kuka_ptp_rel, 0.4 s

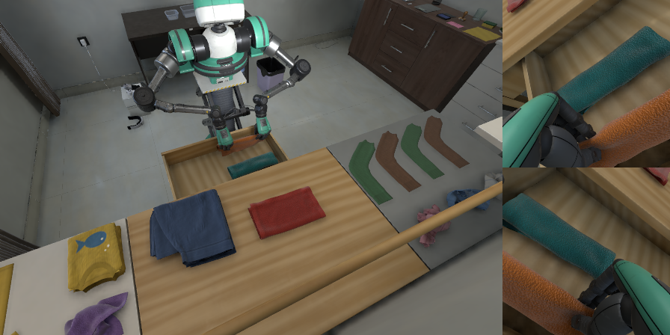R joints 66 54 -88 123 40 -70 78, 400 -111 763, -25 9 -96, 97 1 -25, 8, tips 16 26 125, 21 50 126, 3 49 127, -13 48 122, -28 49 109. L joints 58 44 -80 119 36 -77 79, 403 63 762, -24 -10 -96, -97 0 25, 7, tips 16 -26 125, 21 -48 125, 3 -48 126, -13 -47 122, -28 -49 109. Torso joints 230. Base. Camera 1262 -368 1738, -55 25 -80, 41 91 1

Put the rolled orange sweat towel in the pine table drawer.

R: PTP_REL {A1 -1.62, A2 -2.43, A3 -0.40, A4 -5.56, A5 -2.37, A6 3.40, A7 -1.00}
R: GRIP(0.0)
L: PTP_REL {A1 -1.16, A2 -1.98, A3 -0.62, A4 -5.53, A5 -2.44, A6 3.63, A7 -1.29}
L: GRIP(0.0)
